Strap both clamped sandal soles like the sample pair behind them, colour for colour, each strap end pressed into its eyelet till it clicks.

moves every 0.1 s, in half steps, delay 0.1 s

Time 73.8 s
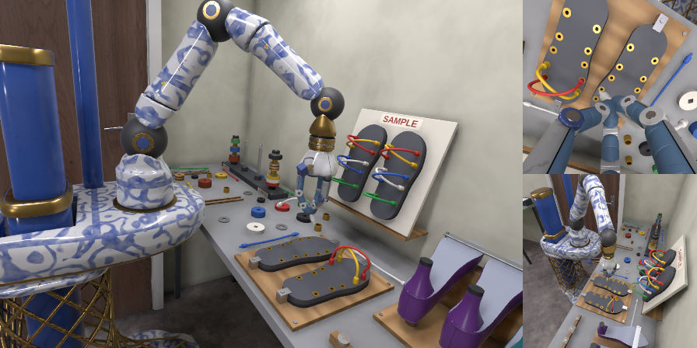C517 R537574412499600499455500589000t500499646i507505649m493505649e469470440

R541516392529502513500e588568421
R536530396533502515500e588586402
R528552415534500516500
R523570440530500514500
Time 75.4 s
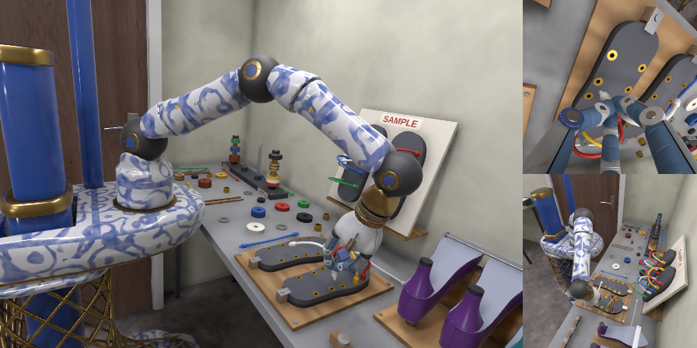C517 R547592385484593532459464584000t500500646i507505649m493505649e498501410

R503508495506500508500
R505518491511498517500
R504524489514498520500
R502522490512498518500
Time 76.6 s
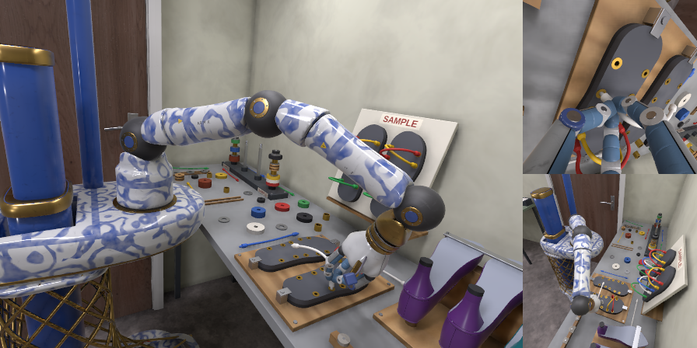C517 R548600384471587541464451579000t500501645i507507649m493506649e503518402

R500506500469500478500t500527478i460474458m540475458e488426561
R499508498469500478500t500524482i463476465m537476465
R500508497479500486500i464476465m536477465
Rt500521486i468478472m532479472
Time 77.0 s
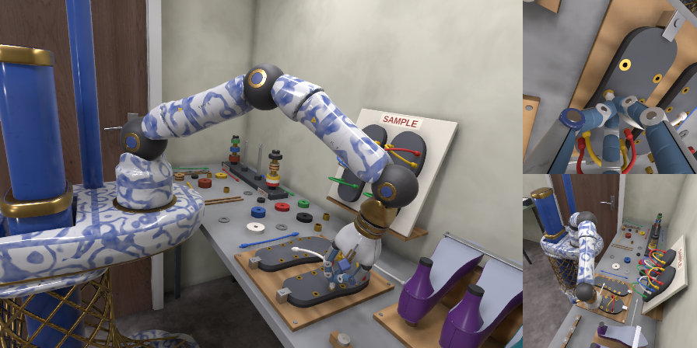C517 R548600384484596524459472587000t500501645i507507649m493506649e501505412

Rt500520486i469479473m531480473
Rt500516489i473481478m528482478
Rt500513492i477484483m523484483
hold
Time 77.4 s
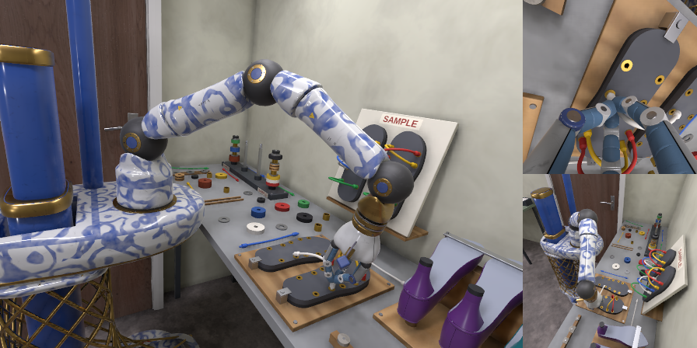C517 R548600384485596522458474587000t500501645i507507649m493507649e500503414

Rt500514491i476483482m524484482
Rt500515491i475483481m525483481
Rt500516490i474482480m526483480
R498510501491500495500t500511492i478485483m522485483
R495508504479500486500t500499497i491492491m509492491
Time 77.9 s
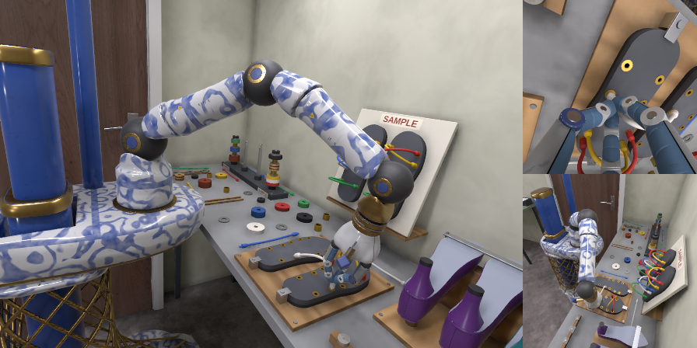C517 R548600384485596522458474587000t500501646i507507649m493507649e500503414

R492506512469500478500t500487501i504499497m497500497
R490502516468500477500t500484501i507502498m493502498
R492500512476500483500t500484503i507503500m493504500
Rt500493501i506503501m494504501
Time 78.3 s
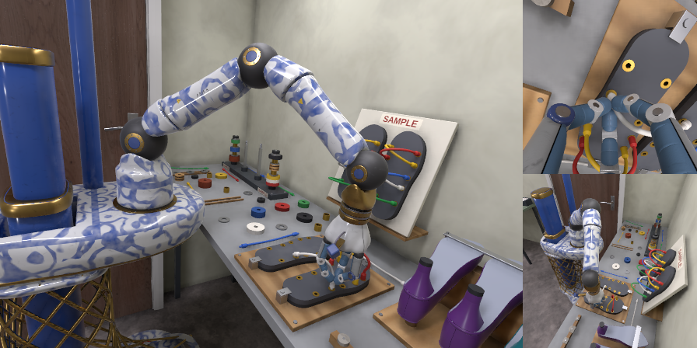C517 R547600386497600505456494590006t500490646i510506646m490505646e495493424

Rt500499501i502501501m497502501
Rt500501500m500501500
R498500501t500502500i499500500m501500500
R499502506t500506500i495497500m504498500
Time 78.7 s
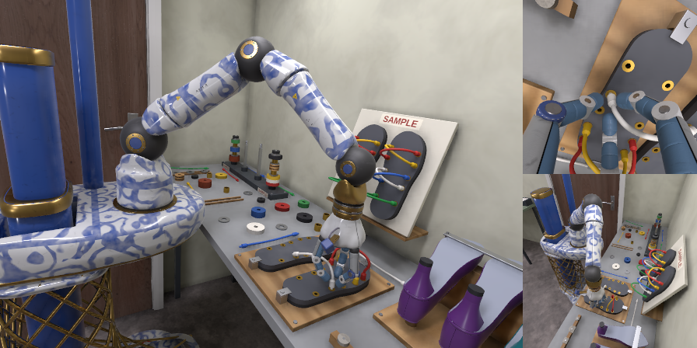C517 R547600386500600500456500590018t500483647i515508647m485508647e494491426

R498502510498498501500
R498502510t500505500i495497500m504497500
R498502504t500502499i498499499
R500504497t500507497i492496496m507496497
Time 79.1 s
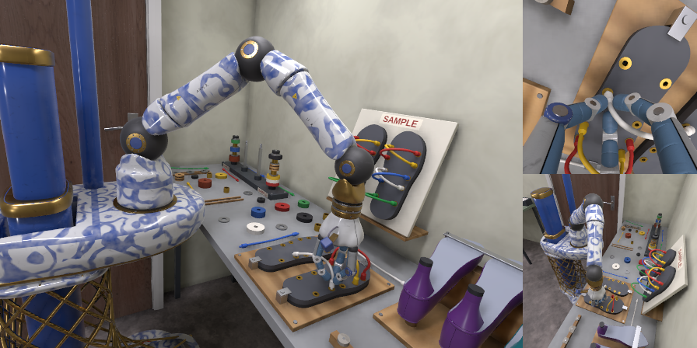C517 R547600388500600499455501590008t500489647i510506647m488507647e494490428

R499506493i492495496m507496496
R499510493i493495496
R501516494
R500522497501500502500
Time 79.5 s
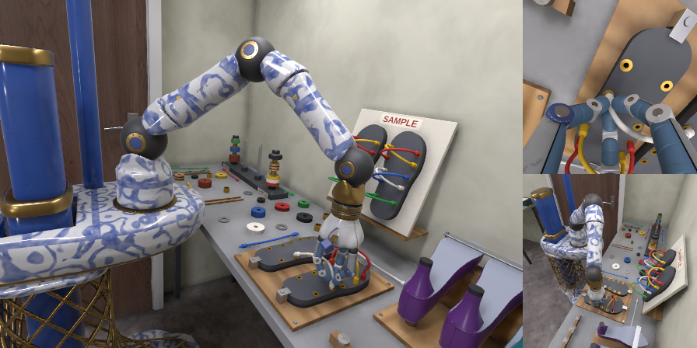C517 R547601387500600499455501589004t500491646i509506646m491505646e494491427

R499526498
R499524498
R498518501
hold
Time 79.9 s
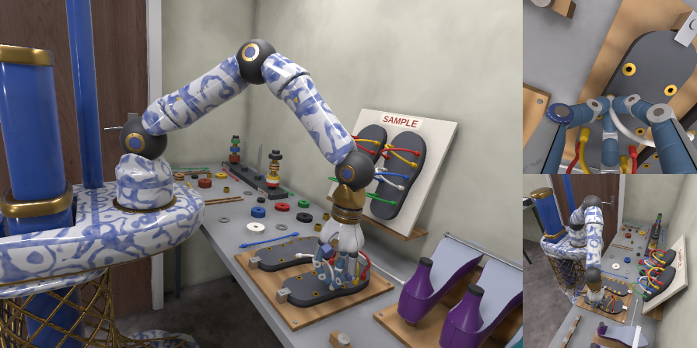C517 R547602386500600499455500590003t500492646i508506646m491505645e495492426

hold
R500508503i494495497
R500494503498500501500t500499499i498498499m501499499
R497470505t500493500i505502500m495503500
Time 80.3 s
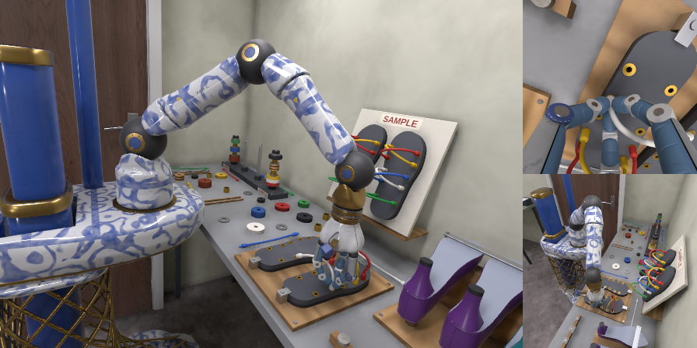C517 R547602386500600500455500590004t500491646i509506646m491505645e495492426

R495448509501504502500t500489501i508504501m492505501e481474515
R490438516507522505500t500491501i509505501m492505502e483476517
R486446524512540508500i506503501
R484464528514550511500i502501500
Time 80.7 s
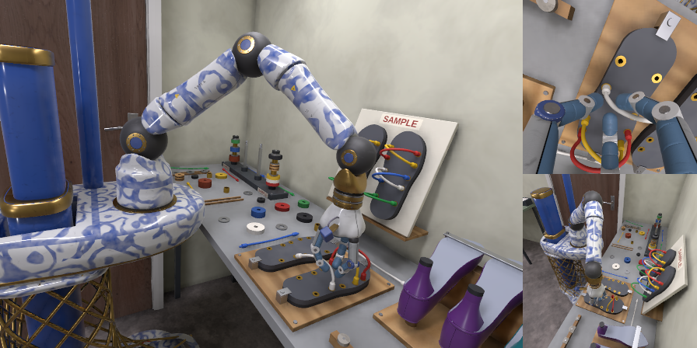C517 R546594388498600501461499592020t500482647i515509646m485509646e492488429

R482474528514552514500
R483486530514550517500
R483494530514550517500
R482500528512550518500
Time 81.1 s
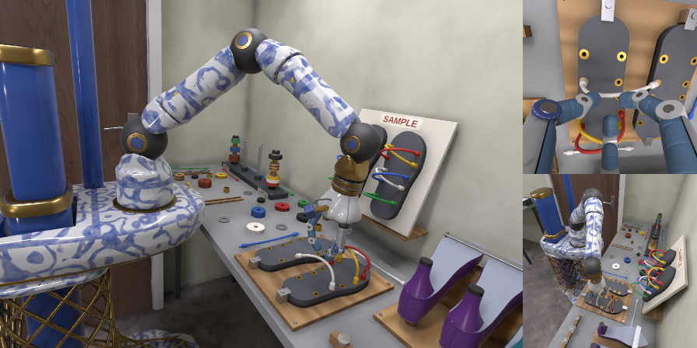C517 R542588394491599512497487599024t500480647i517510646m483510647e491486430

R482504528512550521500e514516507
R481510534511550522500
R481514536511550522500
R479518535508544522500
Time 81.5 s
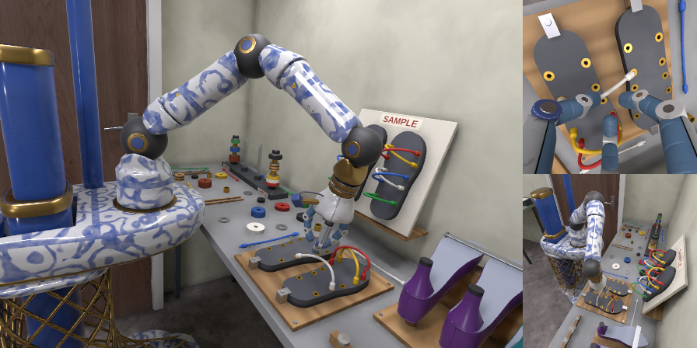C517 R538588401484596525535482592024t500480647i517510646m483510647e493489431

R480524532506538521500
R486530524505530516500
R491530515503520510500
R495522507502510506500
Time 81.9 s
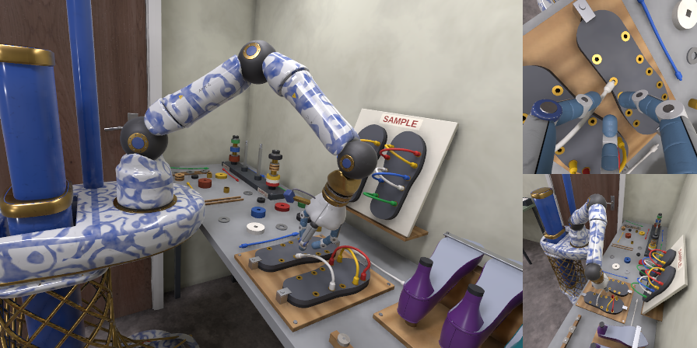C517 R534593408480592534561485577024t500480647i517510646m483510647e495492432

hold
hold
hold
R497514500
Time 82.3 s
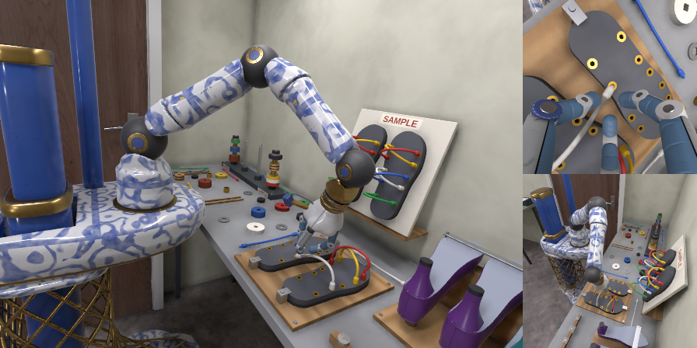C517 R534596409479591536565486574024t500480647i517510646m483510647e496494432

R497528500499500498500
R496532501
R495526504
R495514504
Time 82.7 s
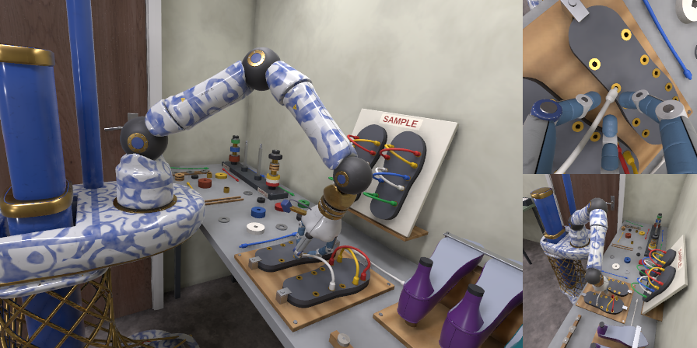C517 R533600409479591536565486574024t500480647i517510646m483510647e498495431

hold
R500500500
hold
Rt500503500i498499500m503498500
Rt500505500i496498500m505497500
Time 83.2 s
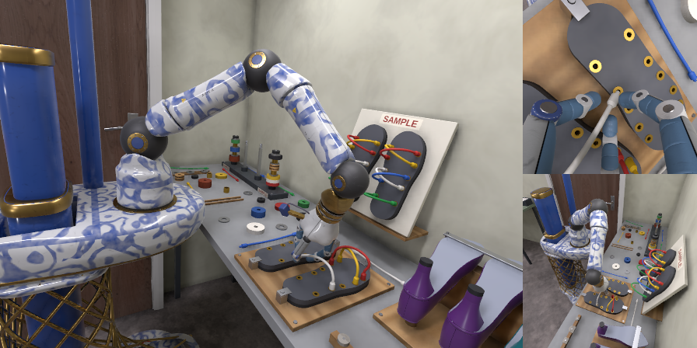C517 R533602409479591536565486575024t500480647i517510646m483510647e498496431

Rt500505500i496498500
Rt500505500i496497500m505497500
Rt500505500i496497500m505497500
Rt500505500i496497500m505497500
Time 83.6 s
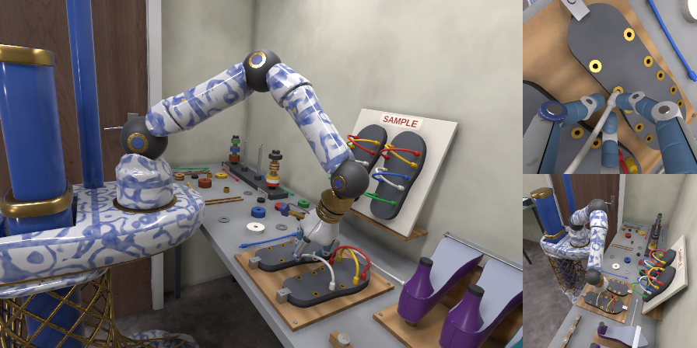C517 R533602409479591536565486575014t500485647i513508647m487507647e498496431

Rt500505500i496498500m506497499
Rt500506500i499500500m506497499
Rt500507499m507496499
Rt500508499i500500499m503498499
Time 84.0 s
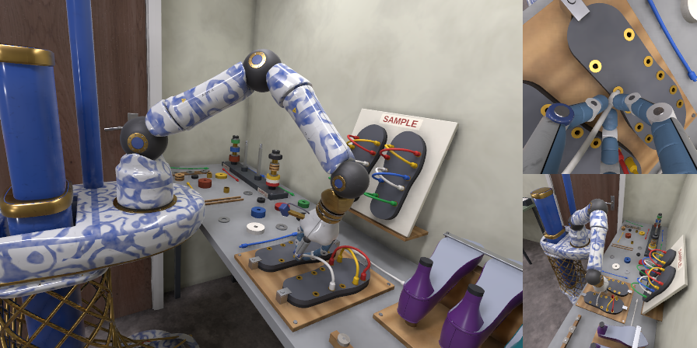C517 R533602409479591536565486575007t500490648i511506647m491506648e498496431

Rt500509496i492495496m510493494
Rt500511494i490494495m513492492
Ri490494495m513490492
Ri492495496m512491493
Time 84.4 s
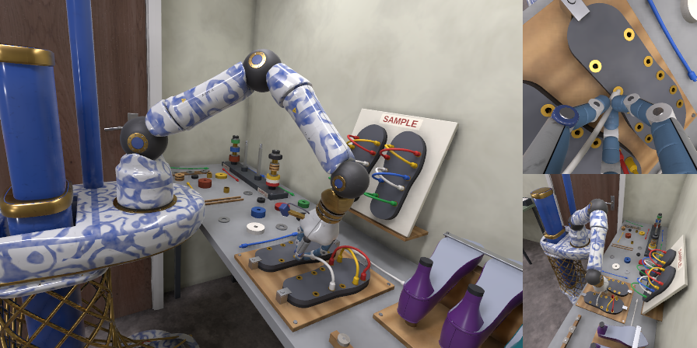C517 R533602409479591536565486575004t500491648i509505646m491507649e498496431

R500500500t500510495
hold
hold
hold
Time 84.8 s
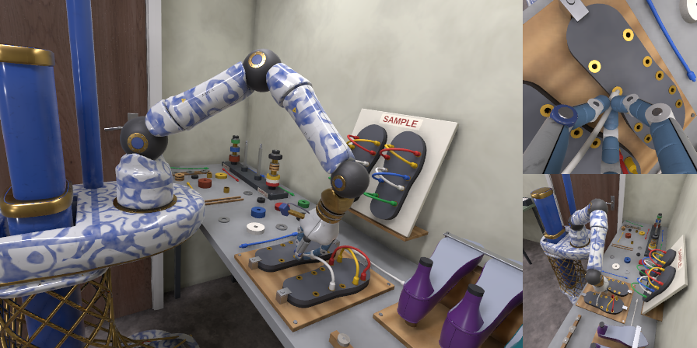C517 R533602409479591536565486575004t500491648i509505646m491507649e498496431

R502496499497498500500
R504474499496500498500e491488515
R510452497492502496500
R519446492480504491500i494497497
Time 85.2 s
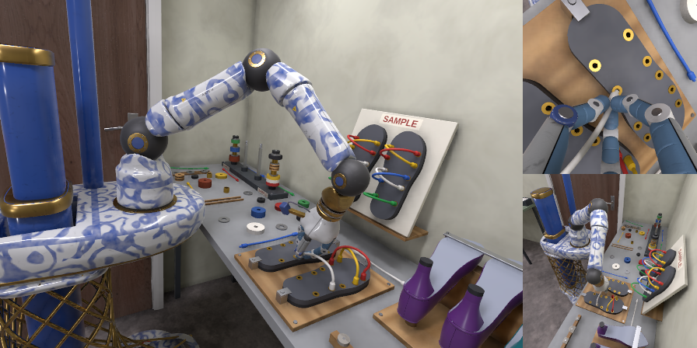C517 R533600409480592534565486575003t500491648i507504646m491507649e497495433

R530456489467504485500
R535472489462506482500
R538486487462508482500
R534498488465508482500
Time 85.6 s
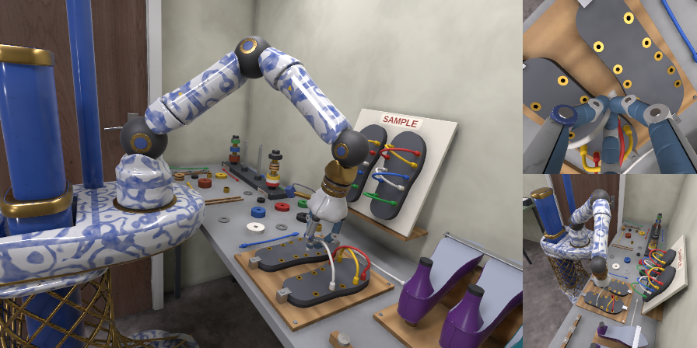C517 R539591407489598516566495575002t500491648i507504645m491506649e491488441

R528504490466506484500
R521514494473504486500
R515520496481502490500
R507514496491502495500
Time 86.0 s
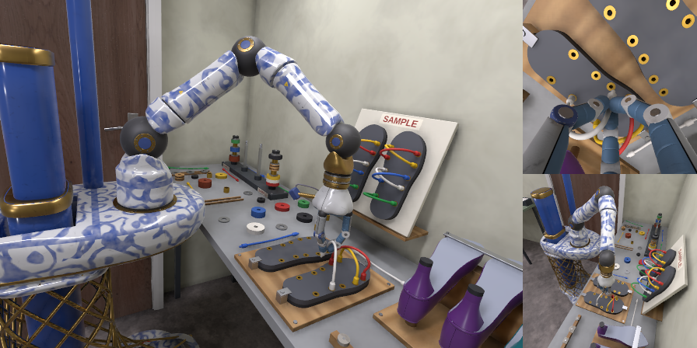C517 R545592404500600494570504572002t500491648i507504645m491507649e489488450

R502504499
hold
hold
R493514504494498489500e489494514
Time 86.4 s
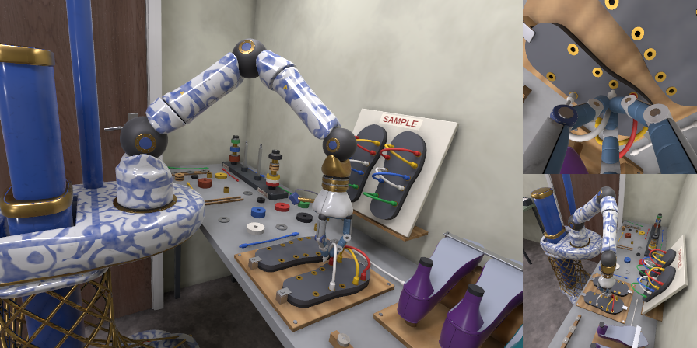C517 R546594403503599490571505571002t500491648i507504645m491507649e489488451

R487526506489498480500e481486518
R490524503492500484500e488490510
R499516498e501500502
R505512496
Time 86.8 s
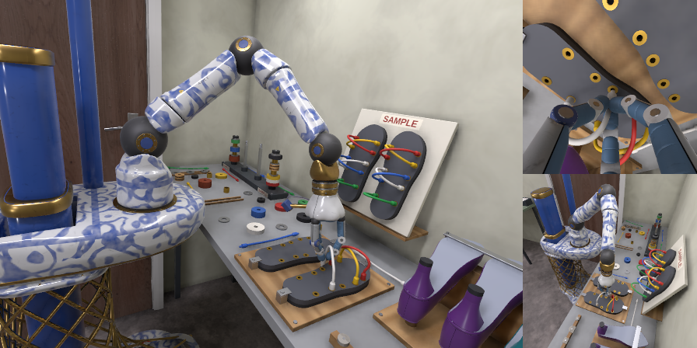C517 R544598404512598485570502571002t500491648i507504645m491507649e487487454

R504510499
R503510500
R500512500501500502500
R500510500509500508500
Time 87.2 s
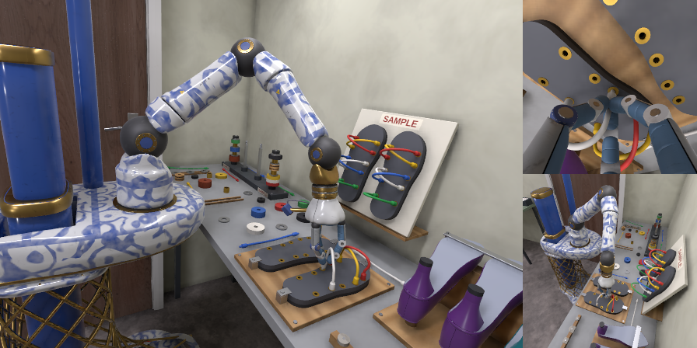C517 R545600403512598485571502571002t500491648i507504645m491507649e488488454

R499508498516500513500
R499508498521500516500
R500508500521500516500
R498508501514500511500
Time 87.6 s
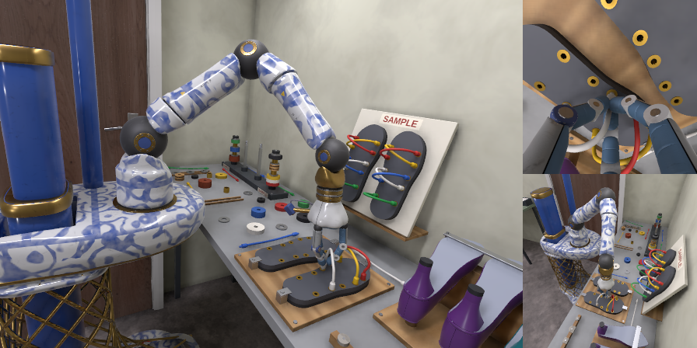C517 R545600403505600493571501571002t500491648i507504645m491507649e491489449

R498508501
hold
hold
R500504503
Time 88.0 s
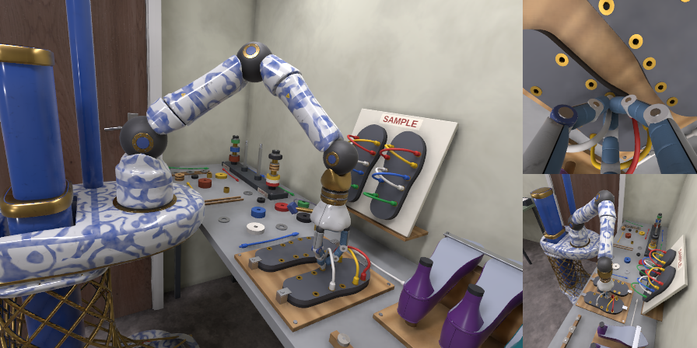C517 R545600404501600499570500571002t500491648i507504645m491507649e493491446

R500500503t500507496i496498498m509493495
R503500500t500503498i499500500m505496497
R503504497t500500498i501501501m501498498
R503508497t500500498
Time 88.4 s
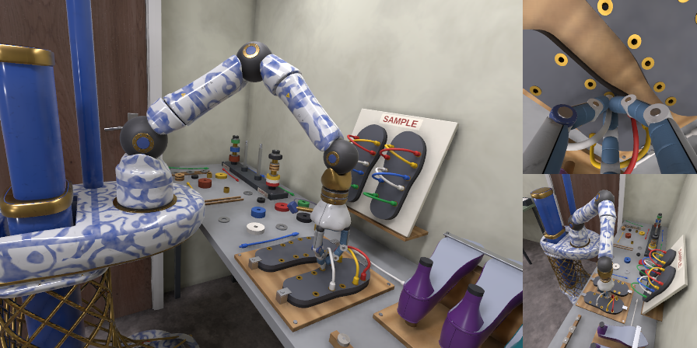C517 R545600404501600500570500571003t500491648i507503645m491506649e493491446

R502512499i502502502
R500516500m502498498
R500518500
R498522501m502497499
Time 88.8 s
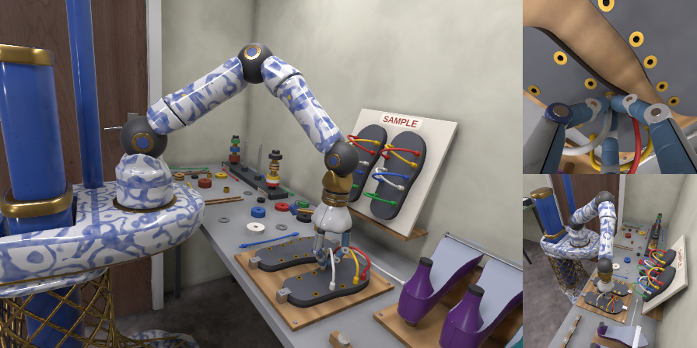C517 R545601403501600500570500571004t500490646i509505647m491506647e493491446

R498524501i499499500m501498499
R500520500t500503499i493496497m506495497
Rt500504498i492495495m506495496
R501516502
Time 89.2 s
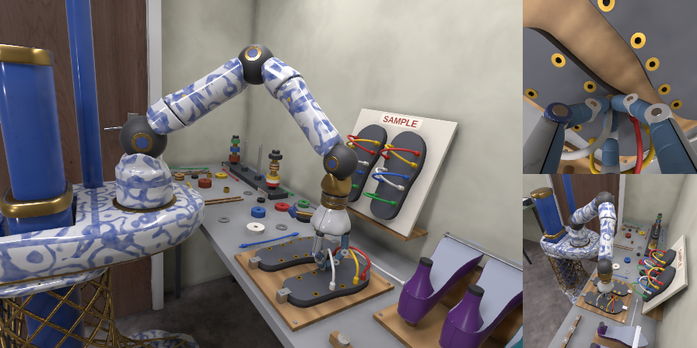C517 R545603403501600500571500571004t500491646i509505647m491506646e494492445

Rm506495497
R501514502i492496496
R500506500t500501500i496498498m503497499
R500494500500500500500t500495501i502502499m497501500
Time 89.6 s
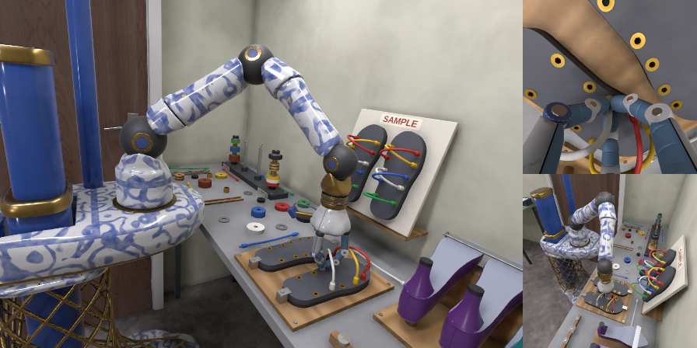C517 R545603404501600500571500571004t500490645i509505646m491506646e494492445

R500468500t500492501i507504500m493503501e486486509
R498438501500498500500t500492501i507505501m493503501e476474512
R491416508497488503500i506503501
R483412514495478507500
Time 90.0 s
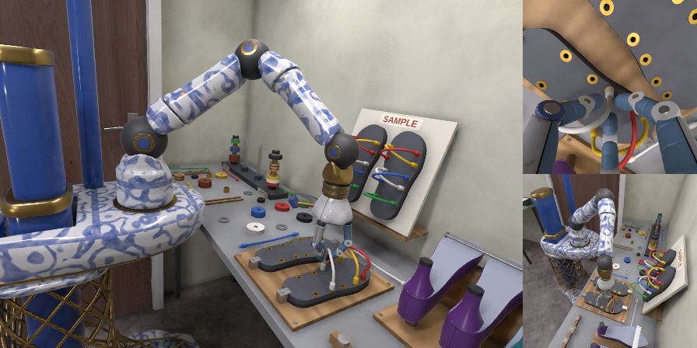C517 R545594404501600499570500572018t500482646i514509646m485509647e491489447

R472426523495464512500
R464446532494452518500
R456468538495446522500
R451480545495444522500
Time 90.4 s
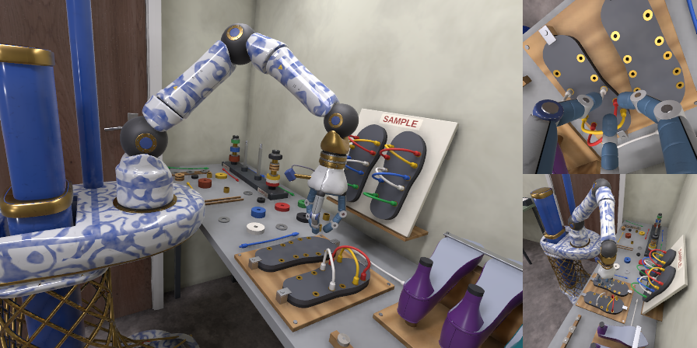C517 R538580409493600495547508588021t500481647i516509646m484509647e482481450

R446488547496446524500e469484525
R442492550497446525500e470488527
R442498550500446526500
R442500550503446526500
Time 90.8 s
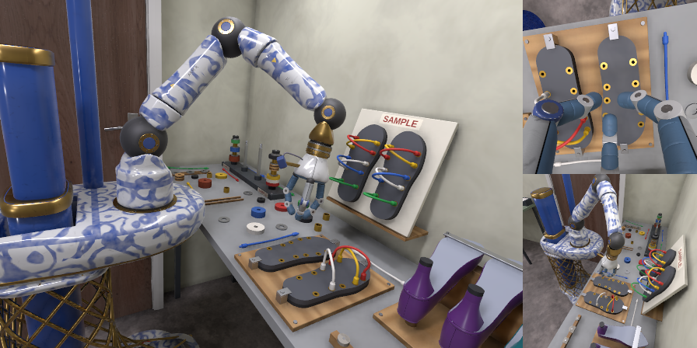C517 R527578419480597487507515599021t500481647i516509646m484509647e475477454

R444500548504448527500
R446502547506450529500
R450508546507450531500
R452512542508450529500
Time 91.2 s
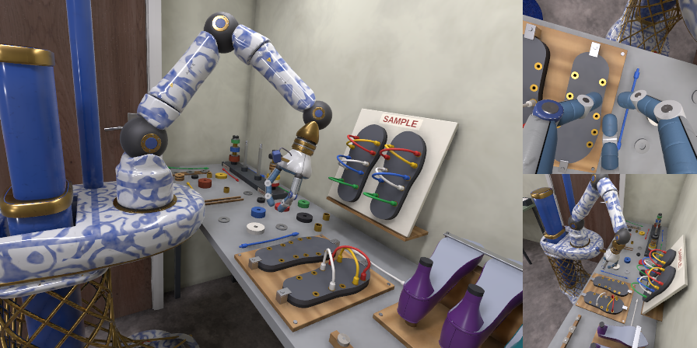C517 R515578428468593481468509594021t500481647i516509646m484509647e470474457

R456518538511450530500
R461526534513452531500e512516521
R470542527514454533500
R478556521514454533500
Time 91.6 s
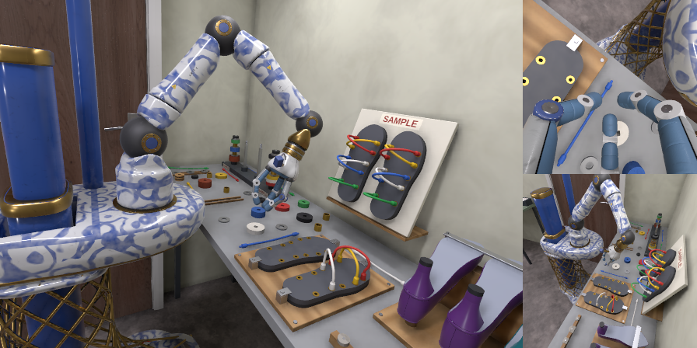C517 R506582436457586474437492577021t500481647i516509646m484509647e470476459

R485570513514458530500
R491576508513466525500
R497572505510480515500
R498558501
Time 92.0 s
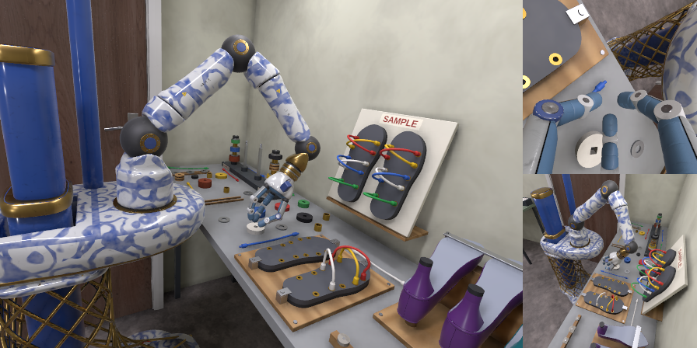C517 R503597438447579468422470555021t500481647i516509646m484509647e480485464

R500534500
R500512500500500500500
hold
hold
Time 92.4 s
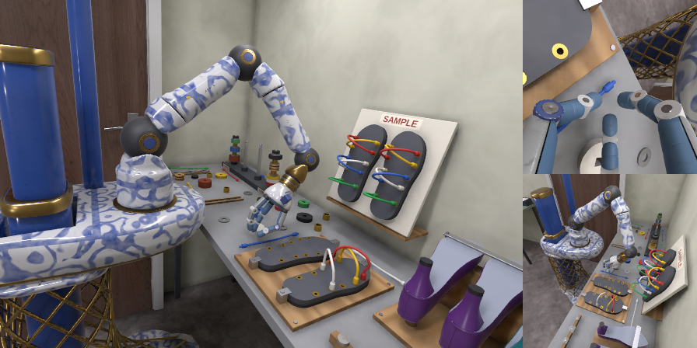C517 R503603438447579468422469554021t500481647i516509646m484509647e485490465

R496510495e501504507
R491522492e505510509
R487532490
R486532489500502497500
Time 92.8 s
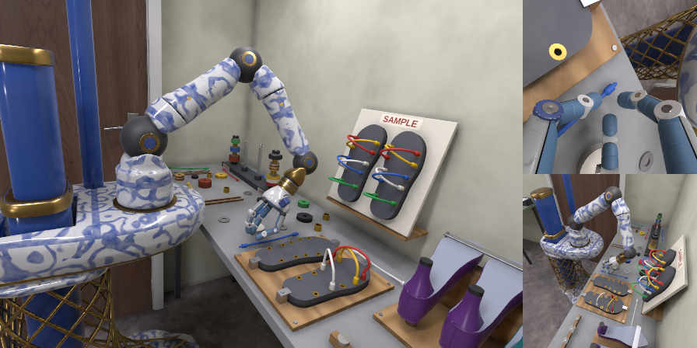C517 R502606438447579469422469554021t500481647i516509646m484509647e485492466

R488530492
R491524495
R495514497500500500500
hold
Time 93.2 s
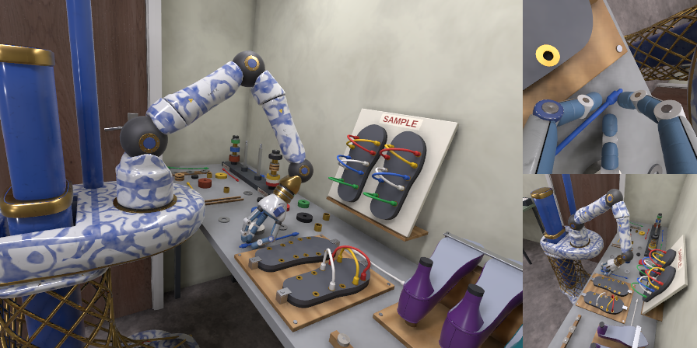C517 R499611436448579469422470555021t500482646i516509646m484509647e488494466

hold
hold
Re510494471
Rt500498501e520488440
Re524486421
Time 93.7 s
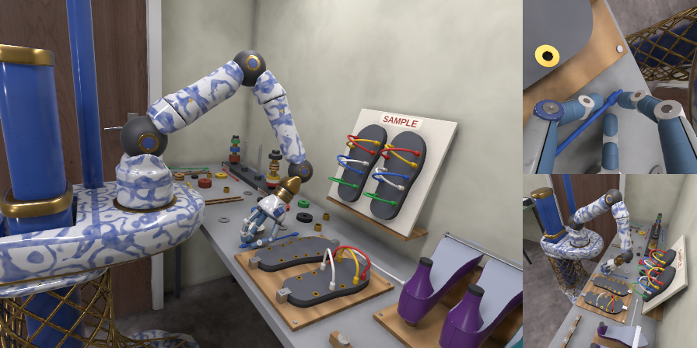C517 R499612436448579469422470555020t500483646i516509646m485509646e488494464

Rt500497502m499499500e524490419
Re523496417
Re521502418
Rt500496502e521508415
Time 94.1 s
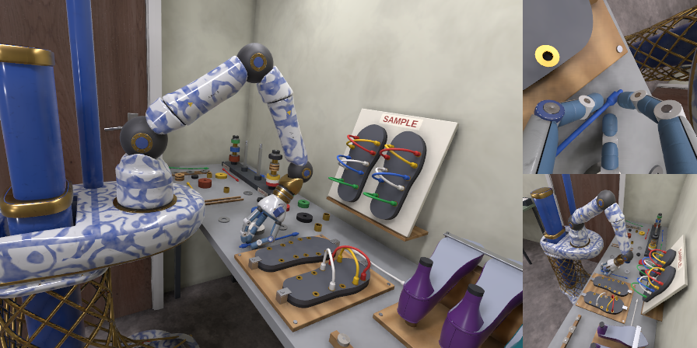C517 R499611436448579468422470554020t500483646i516509646m484509646e492491448

Rm499500500e520514414
Re519520412
Re518528411
Rt500504500i496498500m504498500e515528423
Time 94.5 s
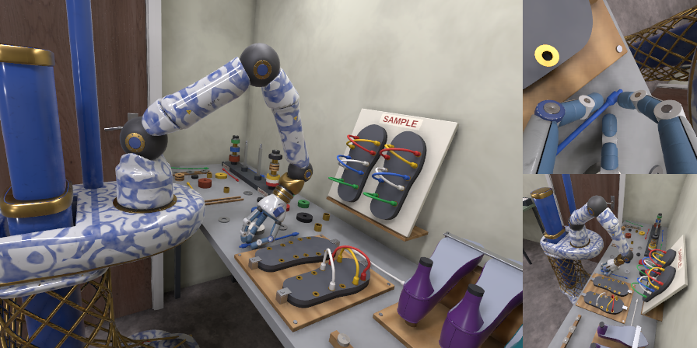C517 R499611436448579468422470554020t500483646i516509646m484509646e496493432

hold
Rt500505500i496498500
Rt500504500i496498500m504498500
Rt500504500i496498500m504498500
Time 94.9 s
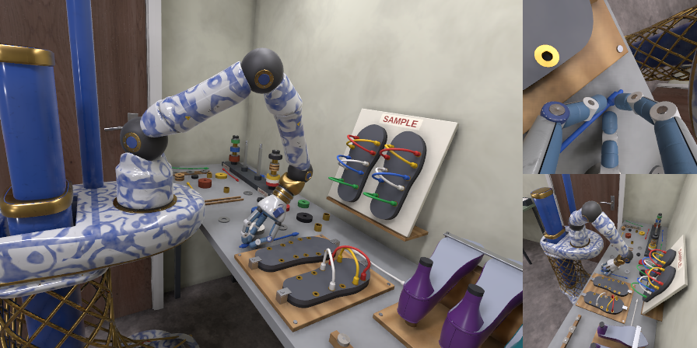C517 R499612436448579468422470554011t500488646i513507647m488507646e498496422

R500500500t500504500i496498500m504498500
Rt500504500i495497500m504498500
Rt500505500i499500500m505497500
Rt500506499m506497499
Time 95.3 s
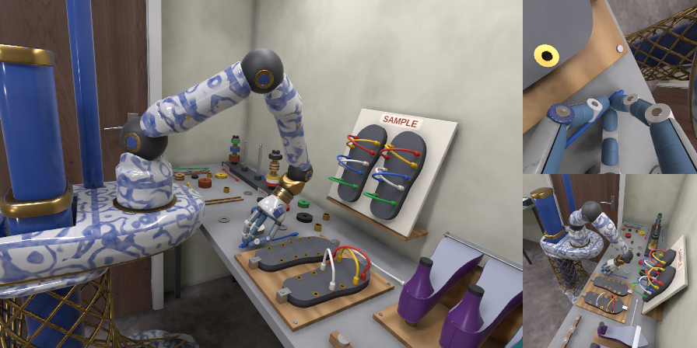C517 R499612436448579469422470554005t500491647i509506648m490506648e498497422

Rt500507499i500500499m507496499
Rt500508498m502498498
Rt500508496i492495496m510493494
Rt500522485i475485482m528482478
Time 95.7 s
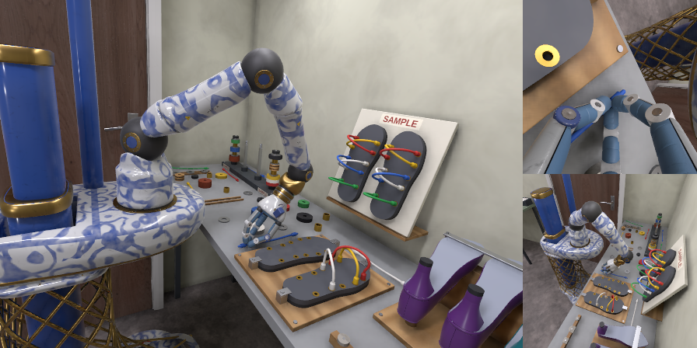C517 R499612436448579469422470554003t500493648i509506647m491507649e498496422

Rt500526481i470482475m533478471
Rt500522485i476486481m528481477
R500502500t500523485i479487483m529481477
R500502500t500520488i484489488m525484482
